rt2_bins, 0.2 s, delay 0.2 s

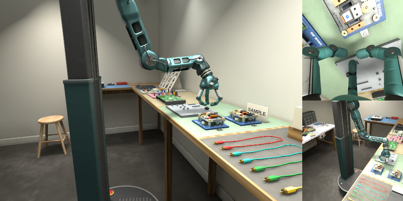R 505 15 57, 0 -1 -100, -72 70 -1, 20, tips 0 -20 136, 15 9 135, -15 9 135. Base. Camera 154 -867 277, 5 98 -20, 100 -6 -2

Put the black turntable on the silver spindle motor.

0 140 162 121 127 128 133 197 128 129 128 128 128 128 128 128 128 128 128 128
